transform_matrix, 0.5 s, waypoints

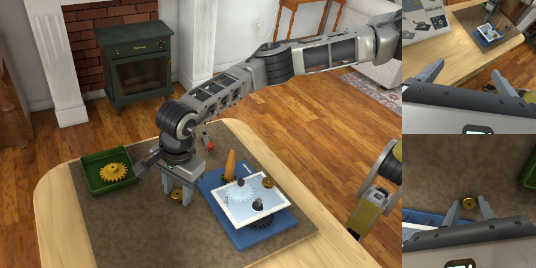R 545 -418 27, 0 0 -100, 17 -98 0, 42. L 354 79 256, 41 -62 -67, -85 -52 -4, 110. Base. Camera 854 -58 601, -55 -53 -64, -72 69 4
right matrix: 0.985 0.175 -0.003 0.545 0.175 -0.985 0.002 -0.418 -0.003 -0.003 -1.000 0.027; gripper: 0.042
left matrix: 0.322 -0.854 0.408 0.354 -0.587 -0.518 -0.622 0.079 0.743 -0.040 -0.668 0.256; gripper: 0.110
base: 0.000 0.000 0.000

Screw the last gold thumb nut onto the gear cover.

right matrix: 0.984 0.179 -0.003 0.545 0.179 -0.984 0.002 -0.418 -0.003 -0.002 -1.000 0.036; gripper: 0.000
